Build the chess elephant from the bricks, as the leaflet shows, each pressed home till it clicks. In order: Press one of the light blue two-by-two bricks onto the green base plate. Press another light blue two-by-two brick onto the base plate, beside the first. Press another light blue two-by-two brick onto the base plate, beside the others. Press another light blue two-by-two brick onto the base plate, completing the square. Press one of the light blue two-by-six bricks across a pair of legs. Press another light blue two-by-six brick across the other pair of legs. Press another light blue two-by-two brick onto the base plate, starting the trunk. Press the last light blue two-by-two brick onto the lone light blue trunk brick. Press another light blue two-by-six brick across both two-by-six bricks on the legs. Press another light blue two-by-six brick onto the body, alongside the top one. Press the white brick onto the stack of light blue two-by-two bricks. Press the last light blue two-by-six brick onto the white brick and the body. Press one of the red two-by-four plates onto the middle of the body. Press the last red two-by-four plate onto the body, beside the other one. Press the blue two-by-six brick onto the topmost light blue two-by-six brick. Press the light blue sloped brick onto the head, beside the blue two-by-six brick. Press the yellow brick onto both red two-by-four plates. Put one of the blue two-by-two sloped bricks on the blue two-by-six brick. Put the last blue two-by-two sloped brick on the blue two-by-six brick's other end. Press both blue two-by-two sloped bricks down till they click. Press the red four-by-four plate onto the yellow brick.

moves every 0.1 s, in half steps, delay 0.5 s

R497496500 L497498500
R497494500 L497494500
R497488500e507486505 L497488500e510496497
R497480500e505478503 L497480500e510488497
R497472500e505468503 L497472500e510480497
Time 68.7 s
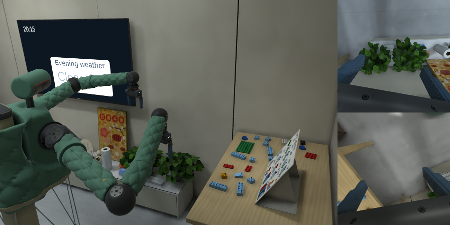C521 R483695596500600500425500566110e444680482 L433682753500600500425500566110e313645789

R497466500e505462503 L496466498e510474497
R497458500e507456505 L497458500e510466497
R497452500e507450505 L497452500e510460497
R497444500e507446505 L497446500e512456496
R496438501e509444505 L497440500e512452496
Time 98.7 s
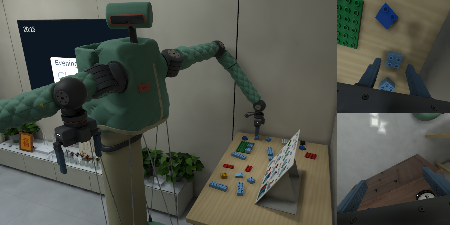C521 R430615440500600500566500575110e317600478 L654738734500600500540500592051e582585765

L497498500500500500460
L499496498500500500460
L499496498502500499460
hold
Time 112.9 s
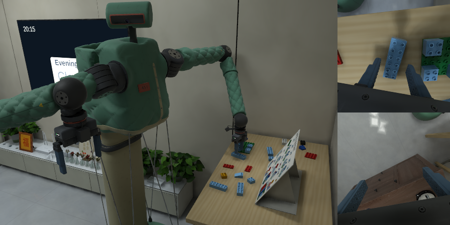C521 R430615440500600500566500575110e316599478 L606737670500600500571500571051e591591756

L500506503
hold
hold
L498498501500500500460
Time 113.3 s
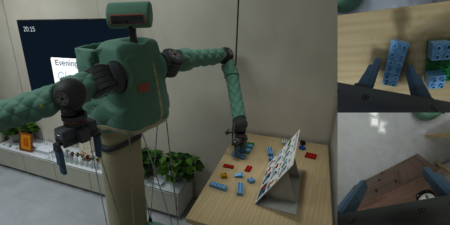C521 R430615439500600500566500575110e317599478 L606744670500600500571500570051e594595753

L500498500500500500460
L500498500500500500460
L498498501500500500468
L500494503
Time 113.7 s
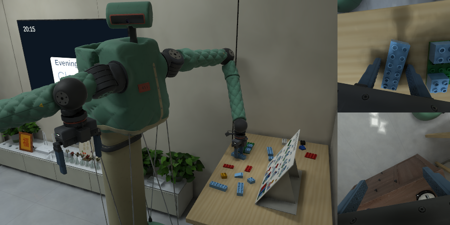C521 R430615439500600500566500575110e316599478 L606745670500600500571500570051e594596753

L502476509500496500500
L508456517499490498500
L521442537499478498500
L533442555500468500500
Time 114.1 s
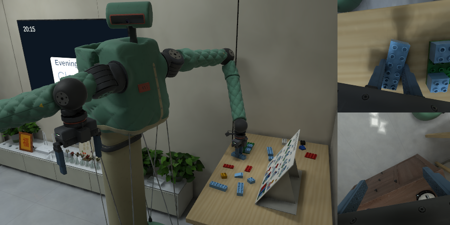C521 R430615439500600500566500575110e317599478 L606745670500600500571500570031e594596753

Re502496496 L539448563500466500500e454462541
L539462559500470500500e460470534
L530490545500480500500e481488515
L519514531500488500500e502502499
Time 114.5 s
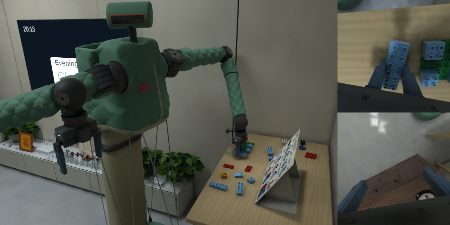C521 R430615439500600500566500575110e316599478 L608738674501600500565500576031e590590758

L508524514
L502522506
L498516501
L497510500
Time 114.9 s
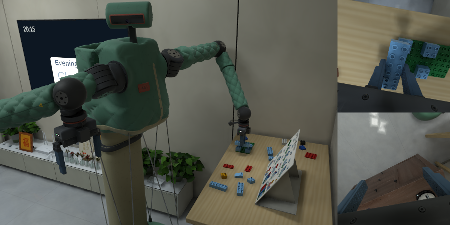C521 R430615440500600500566500575110e316599478 L616730685500600500548500588031e582584765

L497504500
L498502501
hold
L498498501
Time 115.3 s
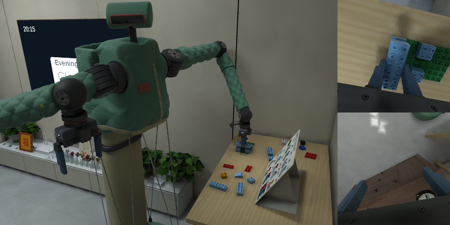C521 R430615439500600500566500575110e317599478 L617735687500600500546500589031e584585763

hold
hold
L498500501
L498504501
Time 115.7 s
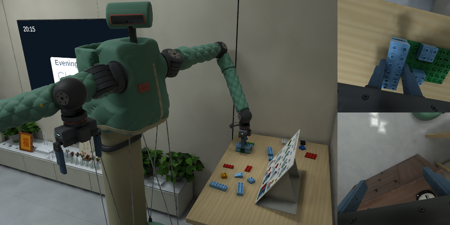C521 R430615439500600500566500575110e317599478 L617736687500600500546500589031e584586763

L498506501
L500506503
hold
L501500502
L498500501
L496500501
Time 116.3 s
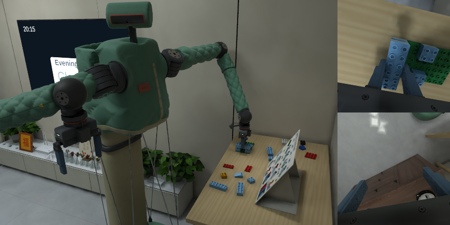C521 R430615439500600500566500575110e317599478 L617737687500600500546500589031e585586762

L496500498
L500500497
L502504499
L500510500
L498516501
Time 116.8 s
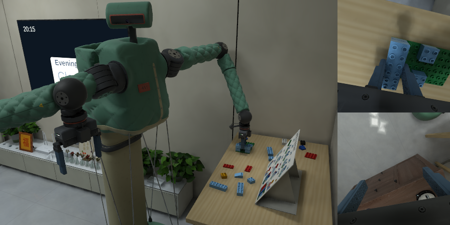C521 R430615439500600500566500575110e317599478 L617738687500600500546500589031e585587762

L500522503
L500522503
hold
hold
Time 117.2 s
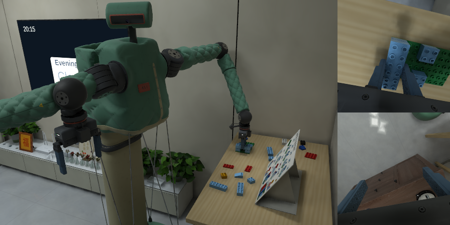C521 R430615439500600500566500575110e317599478 L617738687500600500546500589031e585587762

L498508501
L498500501500500500512
L498498501
hold
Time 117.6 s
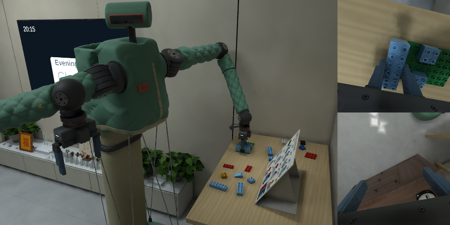C521 R429615439500600500566500575110e317599478 L617739687501600500546500589031e586587761

hold
L498490501
L500468500500506500500
L507446499500518500500
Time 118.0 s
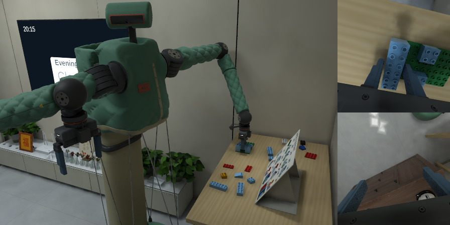C521 R430615439500600500566500575110e317599478 L617739687500600500546500589043e586587761

L533434497500542500503
L563440489500566500506
L584468484500582500500
L592498484501586502500
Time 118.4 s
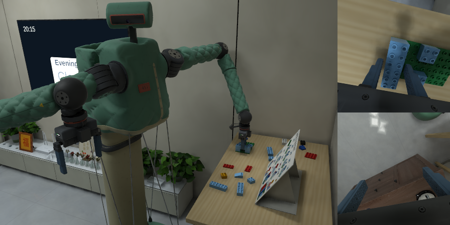C521 R430615439500600500566500575110e316599478 L617736687500600500548500588043e584586762

L596516483500588500500
L593524483500588500500
L587528485500580500500
L581530487500568500500
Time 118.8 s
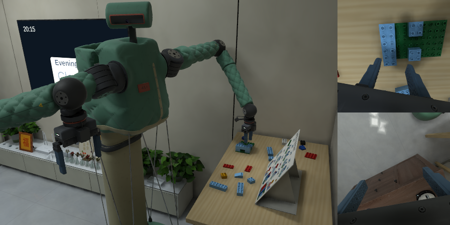C521 R430615440500600500566500575110e317599478 L629726685500600500580500560049e583583764

L564528491500546497500e541530458
L543526494500528497500e533520464
L523514494
hold
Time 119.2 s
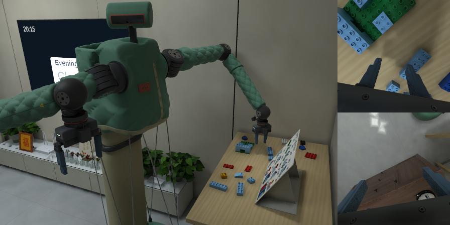C521 R430615439500600500566500575110e317599478 L649731681499600500600501502049e592591755

hold
hold
hold
L498498501
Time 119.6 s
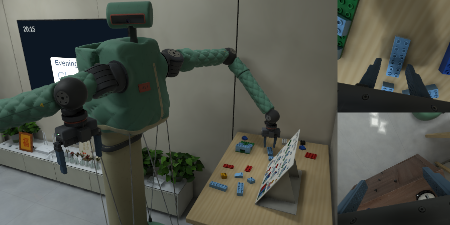C521 R430615440500600500566500575110e316599479 L659736680500600500598500479049e598595749

L501510502
L505528503
L505536503
L502532503
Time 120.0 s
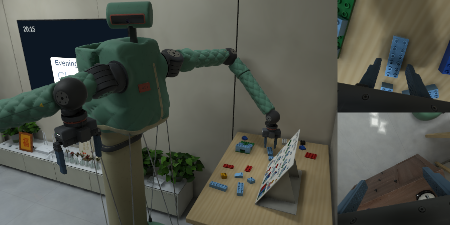C521 R430615440500600500566500575110e316599479 L659736679500600500598500479049e598595749

L500520503
L498508501
L497502500500500500460
L497498500500500500460
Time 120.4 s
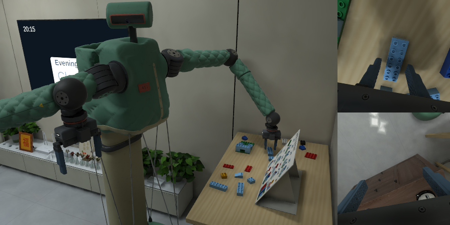C521 R430615439500600500566500575110e316599478 L660742680500600500598500479049e600597746

L497496500500500500460
L499496498500500500460
L500498500500500500490
L498498501500500500490
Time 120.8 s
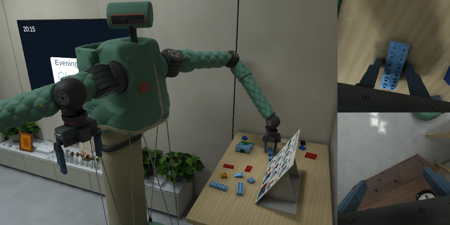C521 R430615440500600500566500575110e316599479 L660745680500600500598500479049e601599745

L491482505499492498490
L480454510499478498500
L459438525500454500500
L431442542500426500500
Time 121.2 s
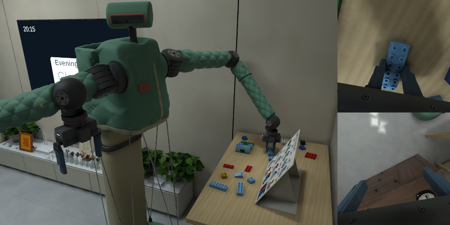C521 R430615440500600500566500575110e316599479 L660745680500600500598500479031e601599745

L413454551500406500500
L410464553498398501500
L413476551498402501500
L410484553500406500500
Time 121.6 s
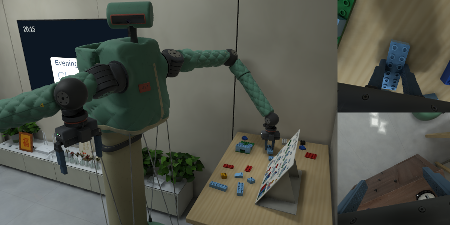C521 R430615440500600500566500575110e316599479 L656738683500600500600500496031e596594751

L417496547501422502500e458474533
L439514535498448501500
L462524520498472501500
L483524511
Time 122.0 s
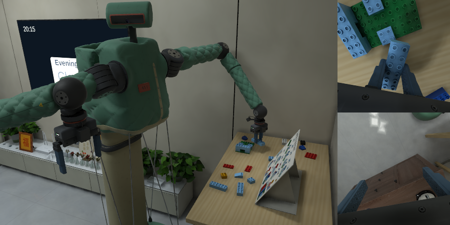C521 R430615440500600500566500575110e316599478 L638730693501600500579500561031e584585763

L495520504
L498514501
L498506501
L498502501
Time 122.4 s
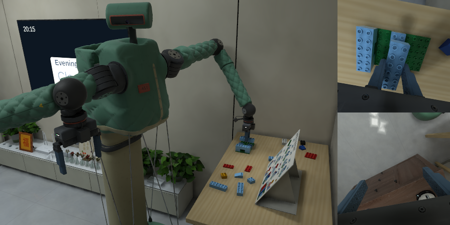C521 R430615439500600500566500575110e317600478 L625732701500600500547500588031e578581767

hold
hold
L499498498
hold
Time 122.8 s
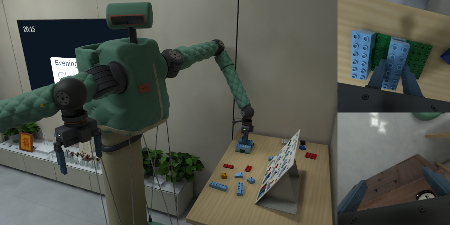C521 R430615439500600500566500575110e317600478 L624736701500600500546500589031e580582766

hold
L498500501500498500500
L497504500
L497506500
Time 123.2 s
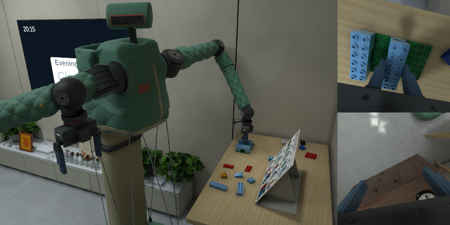C521 R430615440500600500566500575110e317600478 L624736701500600500546500589031e580583766

L498506501
L500502503
hold
L498500501
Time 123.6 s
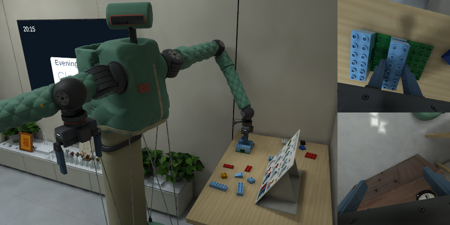C521 R430615440500600500566500575110e317600478 L624737701500600500546500589031e580583765

L496500501
L497500500
L500502497
L502506499
L498510501
L500518503
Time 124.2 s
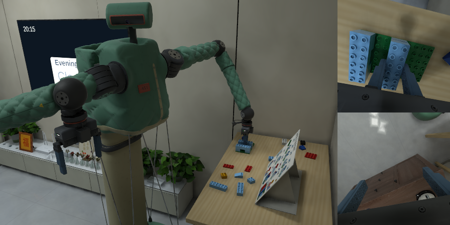C521 R430615439500600500566500575110e317600478 L624738701500600500546500589031e581583765

L500524503
hold
hold
hold
L498508504
